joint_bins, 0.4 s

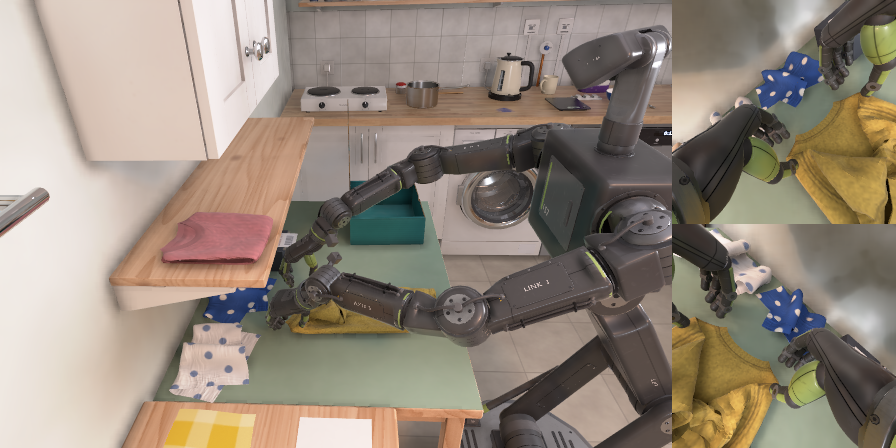R joints 72 24 -89 58 59 -43 40, 675 -141 861, 0 8 -100, 99 12 1, 34, tips 15 22 124, 21 71 126, 4 71 125, -12 71 122, -28 73 109. L joints 63 5 -62 42 55 -43 15, 678 6 855, -1 -20 -98, -94 33 -6, 33, tips 15 -23 124, 21 -71 126, 4 -71 125, -13 -71 122, -27 -74 109. Torso joints 458. Base. Camera 514 835 1625, 5 -86 -51, -100 -4 -3

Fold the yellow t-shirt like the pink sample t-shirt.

123 126 127 126 121 133 133 90 128 128 128 128 128 128 128 128 128 128 128 128 128 128 128 126 124 129 119 129 134 123 88 128 128 128 128 128 128 128 128 128 128 128 128 128 128 128 128 128 128 128
